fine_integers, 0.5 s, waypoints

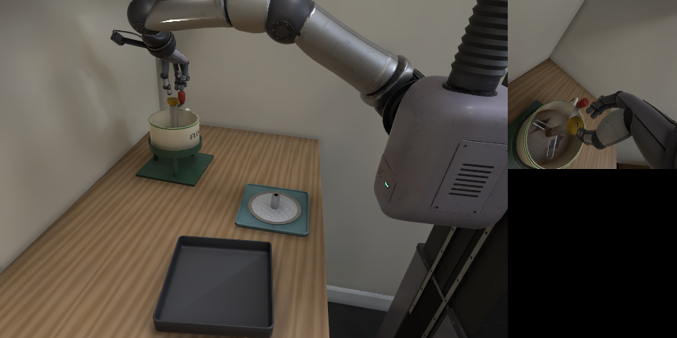R 585 -305 1092, 0 1 -100, -30 -95 -1, 27, tips 13 22 103, 19 62 105, 5 63 104, -9 34 55. Base. Camera 326 477 1359, 4 -85 -52, -99 -9 7
58511,-30455,109239,-30995,4750,26,2747,1328,2198,10345,1925,6158,10487,519,6252,10438,-860,3360,5456,0,0,0

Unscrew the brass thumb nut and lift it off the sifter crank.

58909,-30418,106439,-30435,7784,-19,4008,1292,1281,10424,1957,6552,10518,519,6611,10499,-860,3360,5556,-10,3,1
